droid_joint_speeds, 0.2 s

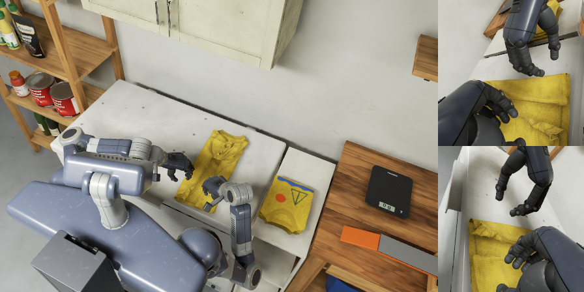R joints 43 37 -44 125 63 -104 -15, 378 -108 86, 5 8 -100, 50 86 10, 30, tips 15 25 124, 21 69 125, 4 69 125, -12 69 121, -28 71 110. L joints 41 76 -76 124 64 -73 32, 392 27 105, 6 -7 -100, -67 74 -9, 29, tips 15 -25 124, 21 -69 125, 4 -69 125, -13 -69 122, -27 -71 109. Torso joints 509. Base. Camera -236 -373 1211, 59 24 -77, 44 -90 5

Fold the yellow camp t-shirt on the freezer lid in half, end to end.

[0.12, -0.08, -0.02, 0.02, -0.06, -0.02, 0.01, 0.69, 0.000, 0.000, 0.000, 0.000, 0.000, 0.000, 0.000, 0.000, 0.000, 0.000, 0.000, 0.000, 0.000, 0.000, 0.000, -0.01, -0.14, -0.23, 0.25, -0.32, -0.01, 0.26, 0.69, 0.000, 0.000, 0.000, 0.000, 0.000, 0.000, 0.000, 0.000, 0.000, 0.000, 0.000, 0.000, 0.000, 0.000, 0.000, 0.006, 0.000, 0.000, 0.00]
